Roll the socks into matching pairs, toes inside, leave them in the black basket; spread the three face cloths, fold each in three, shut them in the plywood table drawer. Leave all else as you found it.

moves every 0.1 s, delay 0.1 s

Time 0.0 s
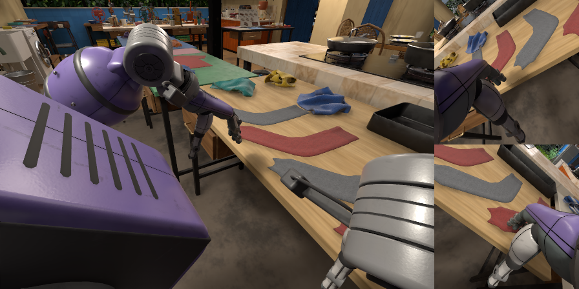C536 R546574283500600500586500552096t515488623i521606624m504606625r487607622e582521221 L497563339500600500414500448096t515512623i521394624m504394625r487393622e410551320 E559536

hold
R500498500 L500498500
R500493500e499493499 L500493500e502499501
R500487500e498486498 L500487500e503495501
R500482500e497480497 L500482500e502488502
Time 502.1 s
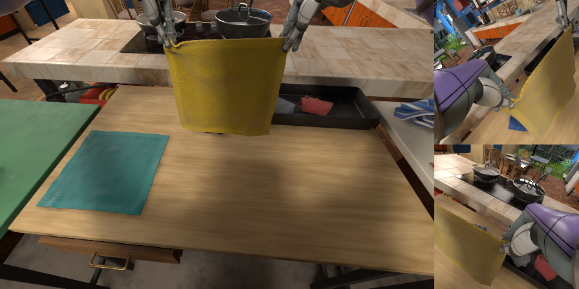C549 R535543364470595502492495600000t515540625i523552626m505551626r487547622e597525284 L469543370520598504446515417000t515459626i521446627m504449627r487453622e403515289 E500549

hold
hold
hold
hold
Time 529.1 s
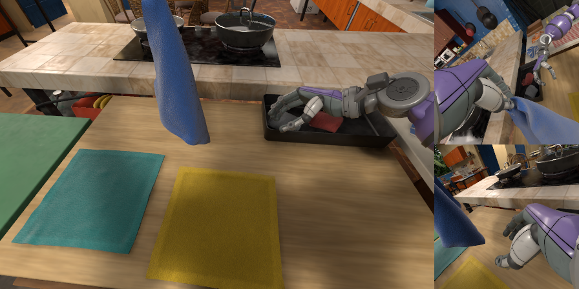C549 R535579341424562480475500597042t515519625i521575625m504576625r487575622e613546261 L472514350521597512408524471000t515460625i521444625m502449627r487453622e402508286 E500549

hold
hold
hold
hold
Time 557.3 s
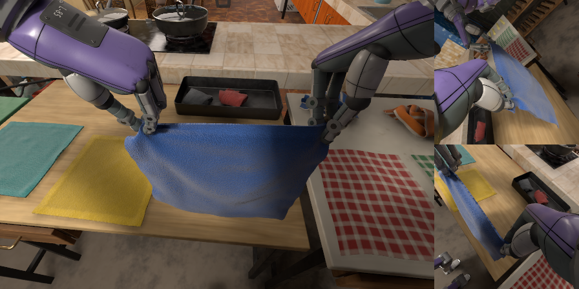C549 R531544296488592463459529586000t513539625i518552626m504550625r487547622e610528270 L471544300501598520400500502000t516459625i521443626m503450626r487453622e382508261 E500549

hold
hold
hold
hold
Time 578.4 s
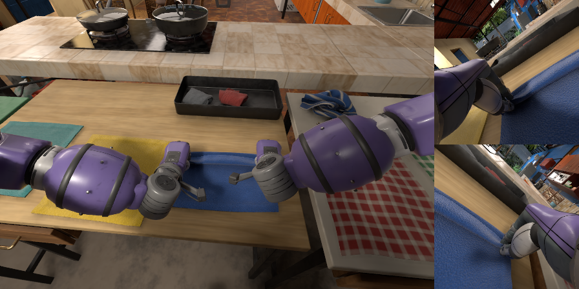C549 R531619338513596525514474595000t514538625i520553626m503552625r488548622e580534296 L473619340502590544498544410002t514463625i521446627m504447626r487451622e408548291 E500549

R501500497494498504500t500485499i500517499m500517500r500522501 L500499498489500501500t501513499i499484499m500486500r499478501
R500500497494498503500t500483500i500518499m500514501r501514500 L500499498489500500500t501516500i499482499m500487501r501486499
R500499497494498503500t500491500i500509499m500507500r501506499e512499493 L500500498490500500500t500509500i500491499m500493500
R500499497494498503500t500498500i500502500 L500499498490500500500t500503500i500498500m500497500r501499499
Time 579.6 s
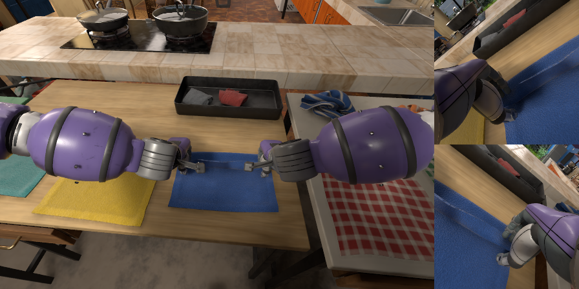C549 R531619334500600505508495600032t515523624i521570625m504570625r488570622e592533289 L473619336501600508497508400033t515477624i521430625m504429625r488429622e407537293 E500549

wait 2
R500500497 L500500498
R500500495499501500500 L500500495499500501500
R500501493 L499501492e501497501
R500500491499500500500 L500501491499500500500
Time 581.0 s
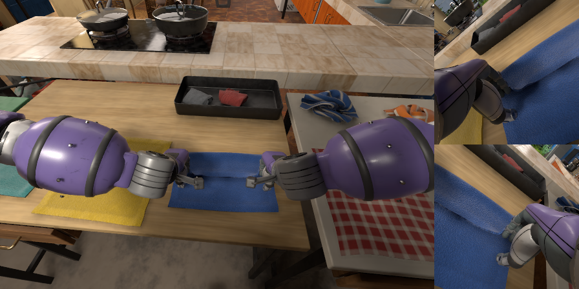C549 R531619322500600501506499600032t515523624i521570625m504570625r488570622e595534287 L473619325500600504497504400033t515477624i521430625m504429625r488429622e405537291 E500549

R500499488 L499499488498500501500
R500498488499499500500 L499499489
R500497488 L499498489499500500500
R500496490 L498496490
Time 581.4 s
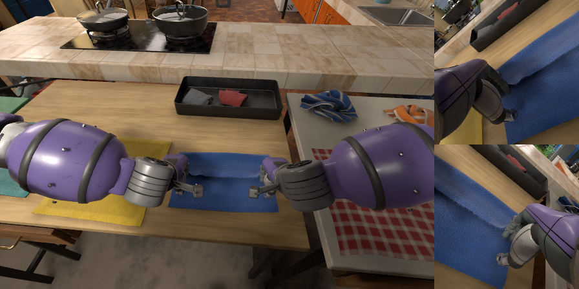C549 R531619317500600500504500600032t515523624i521570625m504570625r488570622e596534285 L472619320499600502497502400033t515477624i521430625m504429625r488429622e404537291 E500549

R499495490 L498494491499500500500
R499494491 L499493492
R500493492 L499493493
R500493493 L498494494499500500500
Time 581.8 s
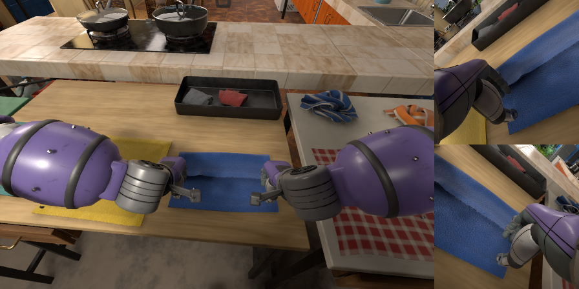C549 R530616313500600500504500600032t515523624i521570625m504570625r488570622e597534284 L472616316500600501497501400033t515477624i521430625m504429625r488429622e402536290 E500549

R500493495 L498494495
R499495496 L499494495
R500497497
hold
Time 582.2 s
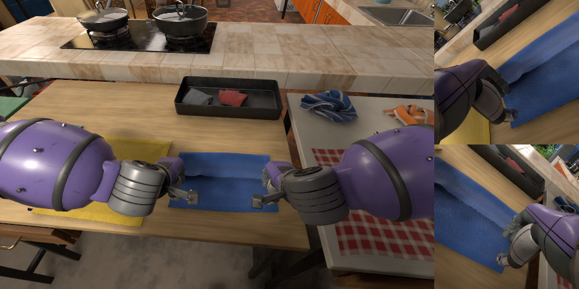C549 R530614310500600500504500600032t515523624i521570625m504570625r488570622e598533284 L471614313500600500497500400033t515477624i521430625m504429625r488429622e401535289 E500549

R500500500
hold
R500501500 Li500501500
R500505499 L500504500t500499500m500501500
R501509497 L499509499e502504501
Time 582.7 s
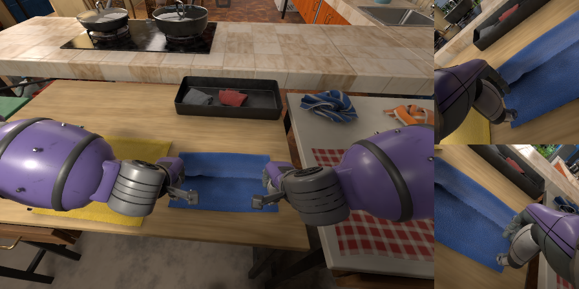C549 R531614310500600500504500600032t515523624i521570625m504570625r488570622e598533284 L471614314500600500497500400033t515477624i521430625m504429625r488429622e401535289 E500549

R501512497500501500500e497506503 L499513498e502505501
R501514497 L500514498500501500500i500499500
R501514497 L500513499
R501512497e500512498 L499511499
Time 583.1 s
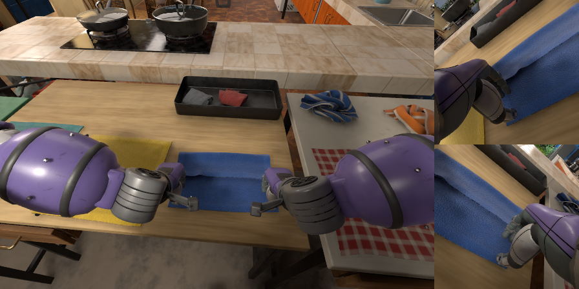C549 R531619309500600500505500600032t515523624i521570625m504570625r488570622e597536284 L471619313500600500496500400032t515476624i521430625m504430625r488429622e402537289 E500549

R501506498e502509497 L500506499
hold
L500500500
hold
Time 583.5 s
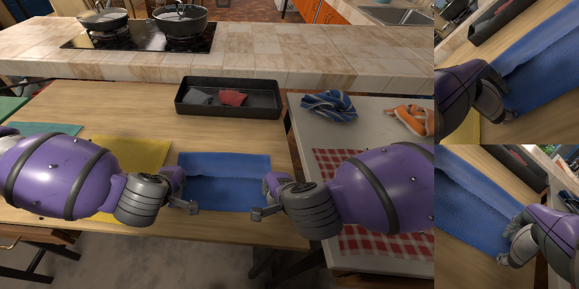C549 R531621308500600500505500600032t515523624i521570625m504570625r488570622e598539284 L471621312500600500496500400032t515476624i521430625m504430625r488429622e402539289 E500549

hold
R500501500 L500501500
R500502500 L500502500
R500503500 L500502500
R500503500 L500503500
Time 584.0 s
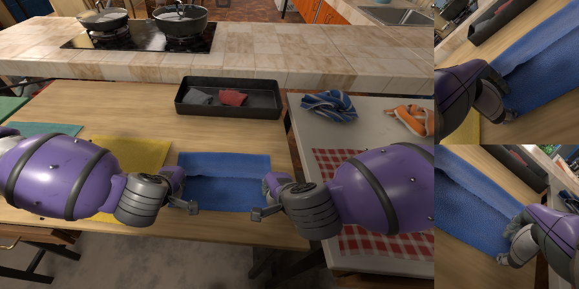C549 R531622308500600500505500600032t515523624i521570625m504570625r488570622e597539284 L471622313500600500496500400032t515476624i521430625m504430625r488429622e402540289 E500549

R500503500 L500503500
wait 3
Li501500500
Rm500500501 Lm501499500
Rt500501501 Lt499500501
hold
Rt500503500i500498500m500498500r500497500 L500502500t499498500i500502500m500502500r500503500
R500502501t500507500i500496500m500495500r500495500 L500503501t500494500i500505500m499504501r500505500
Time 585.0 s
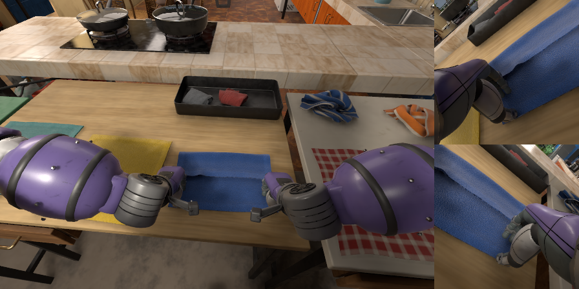C549 R531622308500600500505500600031t515524625i521570625m504570625r488570622e597539284 L471622313500600500496500400032t515476625i521430625m505430625r488429622e402540289 E500549

R500502503i500495500m500495500 L500503502r500505500
R500503503t500506500i500495500m500495500r500495500 L500502503t500494500i500505500m500505500r500505500
R501502503t500506499i500495500m500495500r500495500 Lt500494500i500505500m500505500r500505500
R501502503t500506499i500495500m500495500r500495500 L499503503t500494500i500505500m500505500r500505500
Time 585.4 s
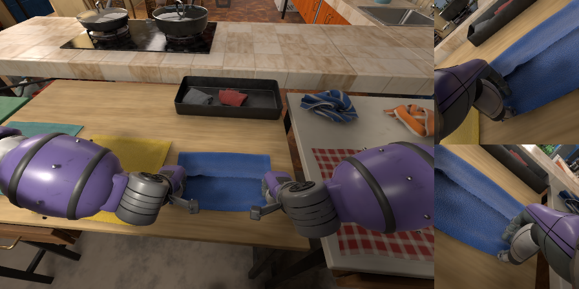C549 R531622309500600500505500600021t515529625i521565625m504565625r488565622e597539284 L471622314500600500496500400023t515472625i521435625m504434625r488435622e402540289 E500549

R501502503t500506500i500495500m500495500r500495500 L499502503t500494499i500505500m500505500r500505500
R500502503t500504500i500495500m500496500r500495500 L499502503t500493499i500505500m500505500r500505500
R500503503t500505500i500495500m500496500r500495500 L500503504t500494500i500505500m500505500r500505500
R501503503t500506500i500495500m500496501r500495500 L500502503i500506500m500505500r500505500
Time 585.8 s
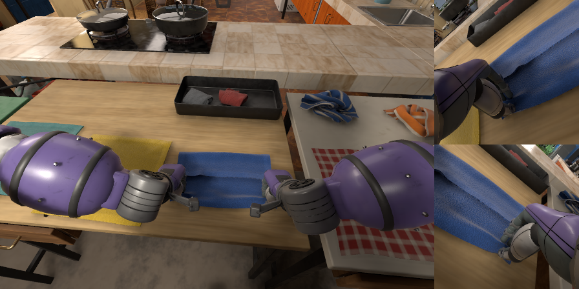C549 R531622310500600500505500600010t515534625i521559625m504558625r488558622e597539284 L471622315500600500496500400011t515466624i521441626m504441625r488441622e402540289 E500549

R501502503t500506500i500495500m500496501r500495500 L500502503t500495500i500505500m500505500r500505500
R501503503t500507499i500494500m500495500r500495500 L500503503t500493499i500506500m500505500r500506500
R501503503t500508499i500494500m500494500r500495500 L500503503t500497499i500506499m500505500r500506500
R501503502t500505499i500493499m500494500r500495500 Li500507498m500506500r500505500
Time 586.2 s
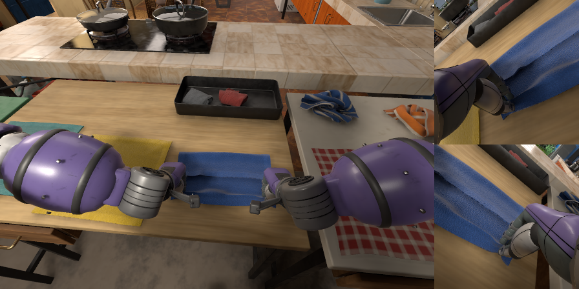C549 R531622312500600500504500600003t515536626i521554626m504554626r488552622e597538284 L471622316500600500496500400004t515465626i521446626m504446626r487448622e403539290 E500549

Rt500507498i500495498m500496499 L499502502m500506499
R501503500t501516495i499492497m500496498 Lt501486496i499506498m500502498
Rt502525492i498488496m501495497 Lt502477493i498510496m501503497
Rt503530489i498484494m501493496 L499502500500500500500t503471489i498514494m501505496
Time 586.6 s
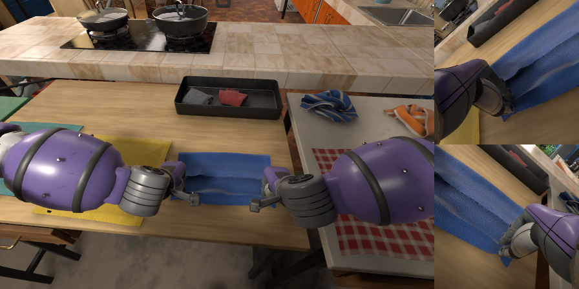C549 R531622312500600500504500600001t515536626i521552626m503551626r488547622e597538284 L471622317500600500496500400002t515466626i522449626m504450625r487452622e403539290 E500549

hold
hold
hold
hold
R501500500499500500500 L500499501499500500500
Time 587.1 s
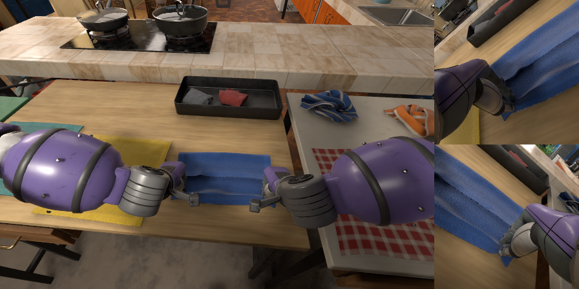C549 R531622312500600500504500600000t514536626i520552626m504550626r488547622e597538284 L471622316500600500496500400001t515464625i523449626m504449625r487452622e402539290 E500549

R501497501497500500500 L500496502497500500500
R501494502497501500500 L500493502497500500500
R500492502497501500500 L500492502497500500500
R500493502496500500500 L500493502496500500500
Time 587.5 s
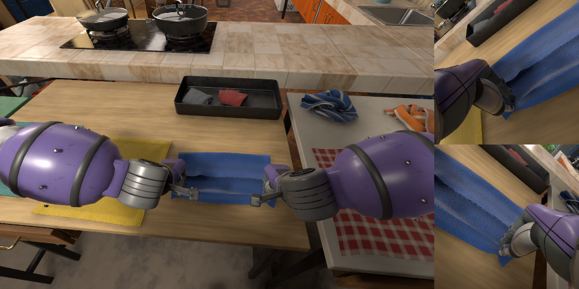C549 R531620312500600497505503600000t514536626i520552626m504550626r488547622e597536284 L471620317500600496496496400001t515464625i523449626m504449625r487452622e402537289 E500549

R500493503495500500500 L500493503496501500500
R501493504495500500500 L500493504496501500500
R500494504496500500500 L500494504495500501500
R500494505495500500500 L500494504495500501500
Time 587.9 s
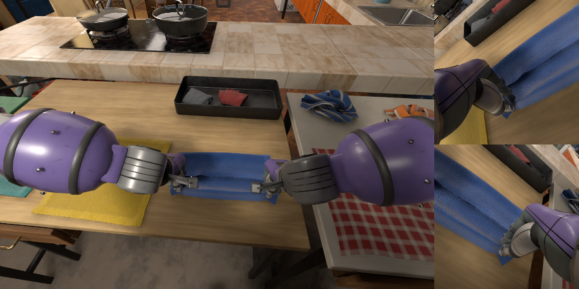C549 R532617314500599490505510599000t514536626i520552626m504550626r488547622e598533284 L471617318500600490495490401001t515464625i523449626m504449625r487452622e402534289 E500549

R500495505495499500500 L501494505495500500500
R500495505495500500500 L500495506495500500500e503491502
R501495506495500500500 L500496506495500500500e504490503
R500496507494500501500 L500496507494500500500
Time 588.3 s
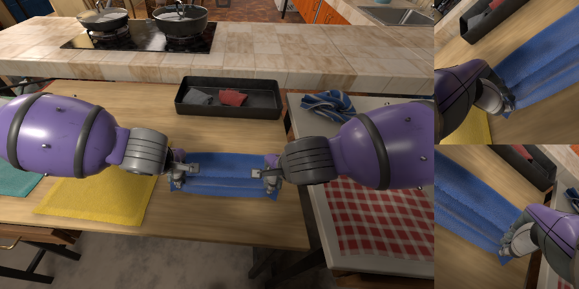C549 R532614316500598481505519598000t514536626i520552626m504550626r488547622e597529285 L471614320499598482495482402001t515464625i523449626m504449625r487452622e403529291 E500549

R501497507494500501500 L500497506494500501500
R500497507494500500500 L501496507495500501500
R500497507495500500500 L501497507494500500500
R500498508495500500500 L500498508494500500500
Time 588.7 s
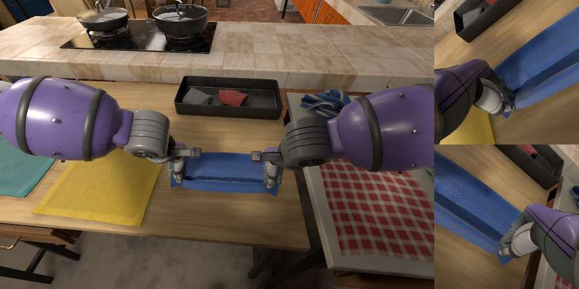C549 R532613318499596474505526596000t514536626i520552626m504550626r488547622e596527285 L471613322499597474495474404001t515465625i523449626m504449625r487452622e405527292 E500549

R501498509494500500500e495492504 L500498508495500500500
R501498509494500500500 L500498509495500500500
R500498510495500500500 L500499510494500500500
R500500510494500500500 L500500510494500501500
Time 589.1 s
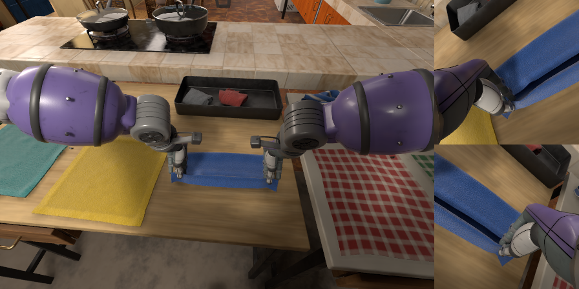C549 R532612322499594466505534594000t514536626i520552626m504550626r488547622e594525287 L471612326499594466495466406000t515465625i523449626m504449625r487452622e407526293 E500549

R500500511495500501500 L501500511495500501500
R501502513495500501500 L501501512495500500500
R501503514495500500500 L501502514496500500500
R500503515496500500500 L501504515496500500500
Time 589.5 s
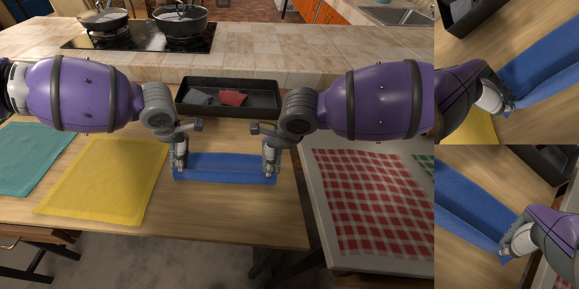C549 R532612327498591458505542591000t514536626i520552626m504550625r488547622e591525289 L472612331498591458496458409000t515465625i523449626m504449625r487452622e410527295 E500549

R500504515496500500500 L500505514496500500500
R500505513 L500505512497500500500e510502505
R501506511498500500500 L501505511
R501506509 L501506509499500500500
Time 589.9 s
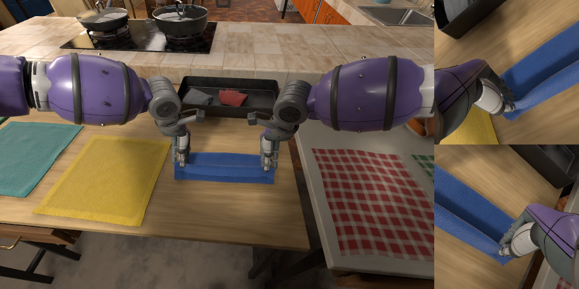C549 R532614332498589454505546588000t514536626i520551626m504550625r488547622e588527292 L472614336498589454496453412000t515465625i523449626m504449625r487452622e414529297 E500549

R500507508 L500507508
R500506507500500500500 L500506507
R500506506499500500500 L500505506500500500500
L500504503
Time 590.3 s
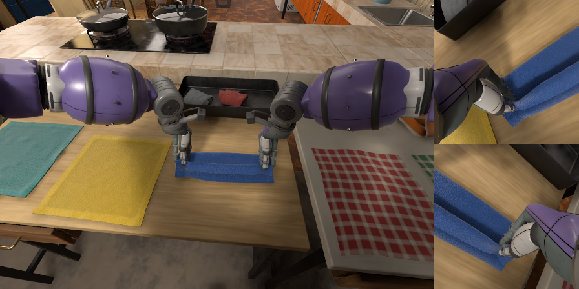C549 R532617336498588452504548588000t514536626i520551626m504550625r488547622e585529294 L472617340498588453495453412000t515465625i523449626m504449625r487452622e417531299 E500549

hold
L500500500
hold
R500500500501500500500 Lt502473490i496513495
R501500501506500500500t503520493i500492497m500500499r499505501 L500500500505500500500t501482493i497506497m500500499r499495500
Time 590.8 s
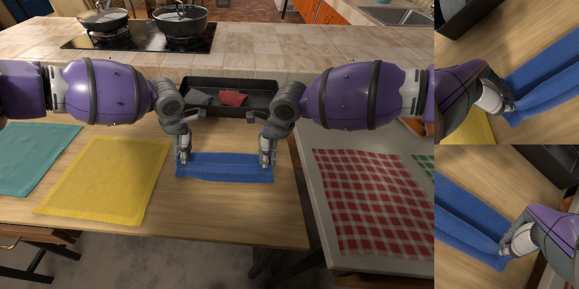C549 R532618336498588452504548588000t514536626i520551626m504550625r488547622e584530294 L472617340498588453495452412000t515465625i523449626m504449625r487452622e418532299 E500549

R501499501512500500500t501502497i501507500m500511500r500511500 L500499500511500500500t501499498i499489501m500489501r499484500
R500499500514500500500t501489498i500517500m500515499r500520500 L500499501514499500500t501510499i500482500m500483501r499481500
R500499500514500499500t501485498i500518499m500515499r500515500 L500499501514499500500t501512499i500480500m500484500r501487500
R500499501514500499500t500486500i500514499m500511500r500509499e506497496 L500499501514500500500t500512500i500486498m500490500r501490500
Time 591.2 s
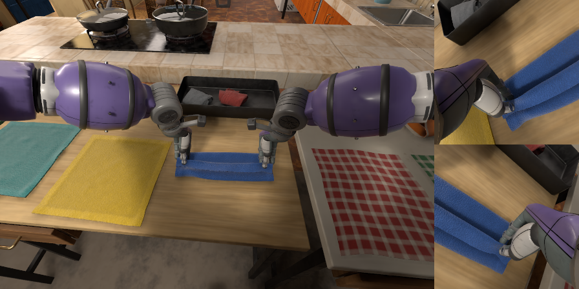C549 R532618337498594465505535594008t515536624i521558626m504560625r487559622e588529292 L472617341498594465496465407010t515466624i521442628m504439625r486439622e415530298 E500549

R500499502514500499500t500494500i500505499r500506499 L500499502514501499500t500505500i500494499
R500499501514500500500i500501500 L500499501514500499500i500499499e492501496
R500499501514500500500 L500499501514500499500
R500499501512500499500t500501500 L500499502512500500500i500501500
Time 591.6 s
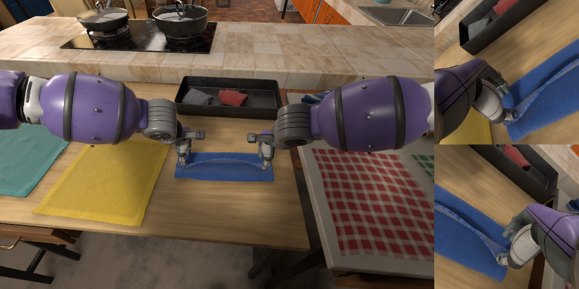C549 R532617338499599486505514599033t515523624i521571625m504570625r487570621e591529290 L472617342499599485496485401033t515477624i521429625m504429625r487429622e411530296 E500549

R499499502509500499500 L500499502509500500500
R500500503505500500500 L500499503505500499500
R500500504 L500501503
hold
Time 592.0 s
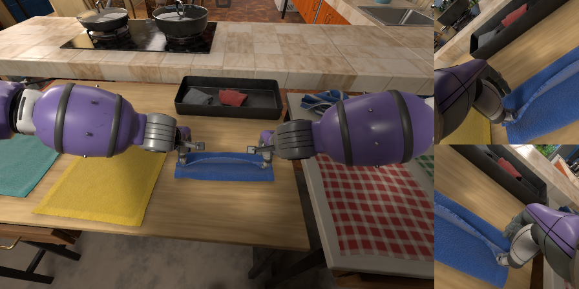C549 R532616340500600500505500600032t515523624i521571625m504570625r487571621e592531289 L472616344500600499496499400032t515477624i521430625m504429625r487429622e409532294 E500549

hold
R500500500
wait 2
R500501502 L500500503
R500501505 L500500506
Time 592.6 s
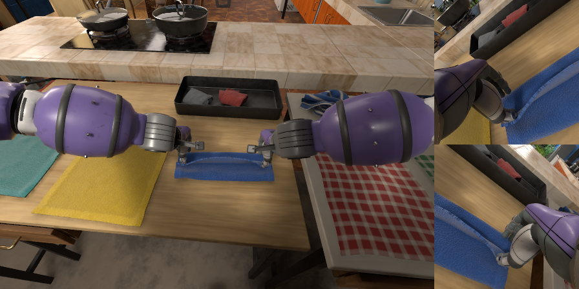C549 R532616341500600500505500600032t515523624i521571625m504570625r487571621e592531289 L472617344500600499496499400032t515477624i521430625m504429625r487429622e409532294 E500549

R500500507 L501500507
R501500508 L501500508
R501500509 L501500508e505497503
R500500510 L500500509
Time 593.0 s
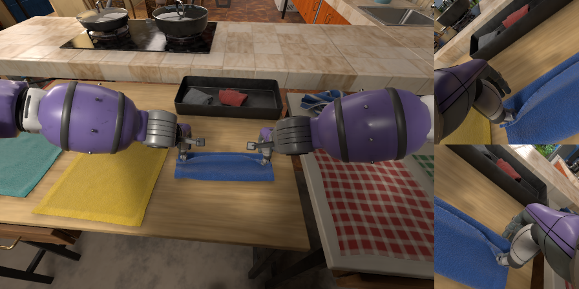C549 R533617343500600500505500600032t515523624i521571625m504570625r487571621e591531289 L473617347500600499496499400032t515477624i521430625m504429625r487429622e410533295 E500549

R500500510 L500500510
R501500511 L500501511
R501500511 L501501512
R500500512 L501500513
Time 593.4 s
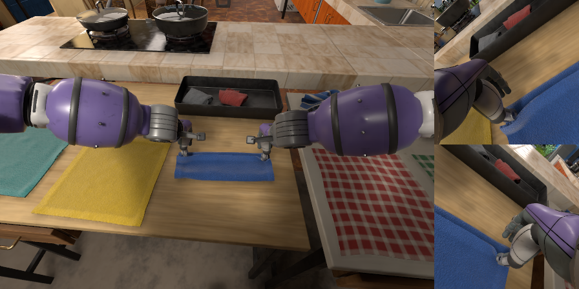C549 R533617348500600500505500600032t515523624i521571625m504570625r487571621e590531291 L473617351500600499496499400032t515477624i521430625m504429625r487429622e412532296 E500549

R500500513 L501499513
R501500513 L500500512
R501500512e495497503 L501500511
R501500510e495497503 L501500510
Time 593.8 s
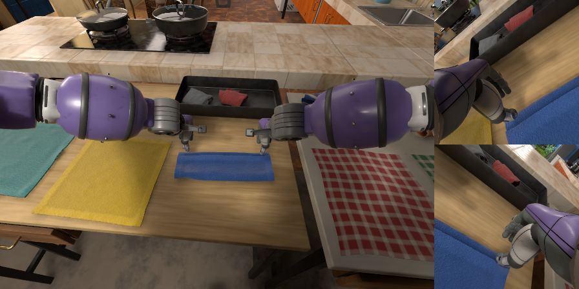C549 R533617353500600500505500600032t515523624i521571625m504570625r487571621e587531292 L473617357500600499496499400032t515477624i521430625m504429625r487429622e415533297 E500549

R500498509 L500498510
R500497507 L500497508
R500494507 L500494506
R500493506 L500492506
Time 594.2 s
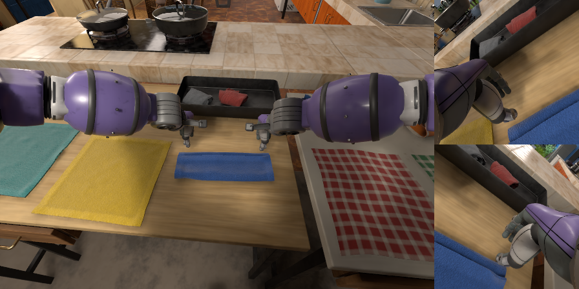C549 R533616357500600500505500600032t515523624i521571625m504570625r487571621e585531293 L473616361500600499496499400032t515477624i521430625m504429625r487429622e417533298 E500549

R500491505 L500491505e502492501
R500490504 L500490504
R501489503 L500489503
R501489503 L500489503
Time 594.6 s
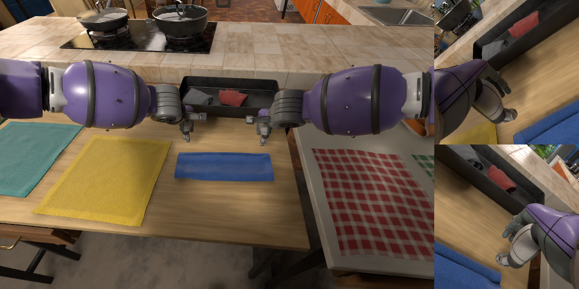C549 R533613360500600500505500600032t515523624i521571625m504570625r487571621e585529294 L473612363500600499495499400032t515477624i521430625m504429625r487429622e418530299 E500549

R500491502 L500491501
R500493501 L500493501
R500495500 L500495501
hold
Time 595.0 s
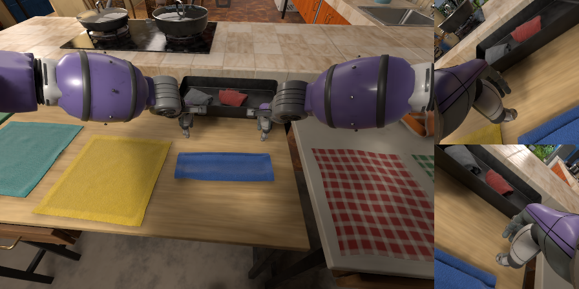C549 R533608361500600500505500600032t515523624i521571625m504570625r487571621e585526293 L473608364500600499496499400032t515477624i521430625m504429625r487429622e417528299 E500549

hold
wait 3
B500501500
B499504499
B499508499
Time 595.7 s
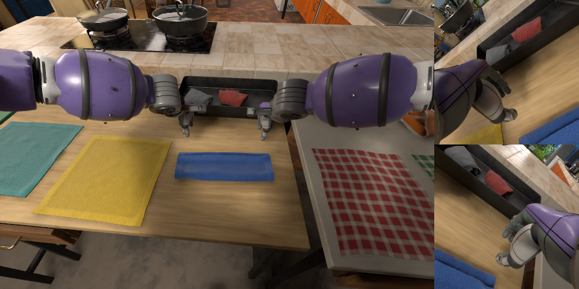C549 R533608360500600500505500600032t515523624i521571625m504570625r487571621e585526293 L473608364500600499496499400032t515477624i521430625m504429625r487429622e417528299 E500549

B499512499
B499516498
B498519498
B498521497
